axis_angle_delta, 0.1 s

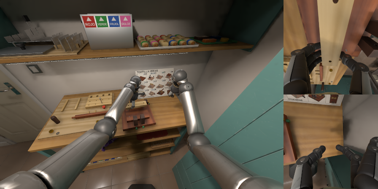R 697 -269 231, 33 -21 -92, 17 -94 28, 27, tips 0 -23 145, 23 101 130, 0 22 147, -23 101 131. L 683 85 133, -5 19 -98, -98 -22 1, 43, tips 0 31 144, 23 -30 146, 0 -30 146, -23 -30 146. Base. Head 0 41. Camera 141 -1 726, 75 0 -66, 0 -100 0

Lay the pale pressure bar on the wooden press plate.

right position: 0.0 0.0 0.0; gripper: 2.7; thumb: 0.0 0.0 0.0; index: 0.0 0.2 -0.2; middle: 0.0 0.0 0.0; ring: 0.0 0.2 -0.2
left position: 0.1 0.0 -0.2; rotation: -0.57 -0.54 -0.62 0.8; gripper: 2.9; thumb: 0.0 -3.6 -1.4; index: 0.0 2.1 -0.6; middle: 0.0 2.2 -0.6; ring: 0.0 2.2 -0.6
base: 0.0 0.0 0.0
